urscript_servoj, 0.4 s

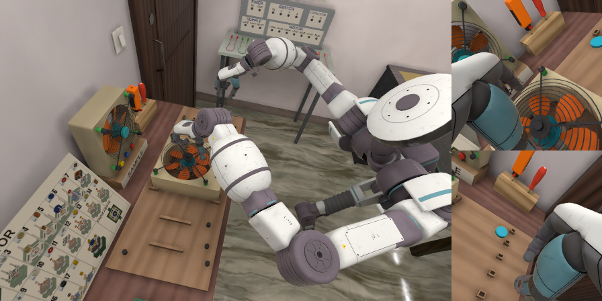R joints 153 88 -94 123 73 -87 53, 620 -490 1016, -1 -1 -100, 94 -35 0, 13, tips 22 34 153, 23 82 154, 9 54 93. L joints 131 15 -80 85 75 -69 30, 820 -191 987, 1 -1 -100, -74 67 -1, 85, tips 22 13 152, 22 -129 153, 9 -54 92. Torso joints 266. Base. Camera 860 443 1697, -20 -64 -74, -98 17 11
servoj([2.6635, 1.5367, -1.6324, 2.1401, 1.2663, -1.5170, 0.9239]) # right
rq_move(227) # right
set_thumb([0.022, 0.034, 0.153]) # right
set_index([0.023, 0.082, 0.154]) # right
set_middle([0.009, 0.054, 0.093]) # right
servoj([2.2890, 0.2589, -1.3891, 1.4864, 1.3029, -1.2029, 0.5322]) # left
rq_move(74) # left
set_thumb([0.022, 0.013, 0.152]) # left
set_index([0.022, -0.129, 0.153]) # left
set_middle([0.009, -0.054, 0.092]) # left
set_torso([0.266])
set_base([0.000, 0.000, 0.0000])

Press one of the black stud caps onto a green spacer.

servoj([2.6637, 1.5351, -1.6321, 2.1408, 1.2661, -1.5184, 0.9256]) # right
rq_move(226) # right
set_index([0.023, 0.081, 0.154]) # right
servoj([2.2889, 0.3121, -1.3667, 1.5337, 1.3185, -1.2188, 0.5342]) # left
rq_move(114) # left
set_thumb([0.021, 0.002, 0.153]) # left
set_index([0.021, -0.110, 0.155]) # left
set_middle([0.009, -0.054, 0.093]) # left
